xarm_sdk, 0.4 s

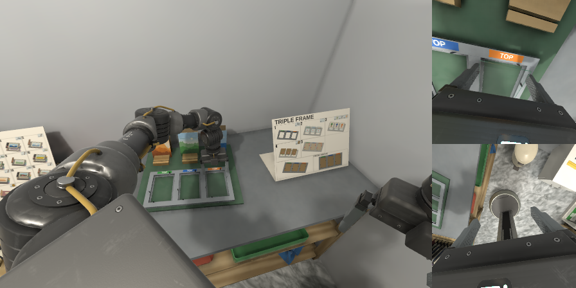R 380 -73 409, 0 0 -100, 0 -100 0, 110. L 550 453 44, 0 -10 -100, 73 -68 7, 99. Head 42 41. Camera 113 57 732, 56 50 -66, 67 -74 0
right.set_servo_cartesian([379.9, -72.8, 408.5, -180.0, 0.1, 0.0])
right.set_gripper_position(850)
left.set_servo_cartesian([550.1, 453.3, 44.1, 176.1, 4.0, 46.7])
left.set_gripper_position(767)
head.move(41.9, 41.2)

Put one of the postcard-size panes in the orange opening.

right.set_servo_cartesian([379.5, -72.8, 408.7, -180.0, 0.0, 0.0])
left.set_servo_cartesian([546.2, 451.6, 35.2, 180.0, 5.3, 47.2])
left.set_gripper_position(721)
